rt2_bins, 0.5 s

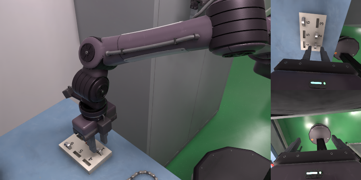R 370 63 221, 0 0 -100, 0 -100 0, 110. L 324 632 56, 0 0 -100, 2 -100 0, 31. Camera -68 916 640, 52 -58 -64, -74 -67 1

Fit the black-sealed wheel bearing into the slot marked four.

0 128 128 128 128 128 128 0 128 128 114 127 128 128 184
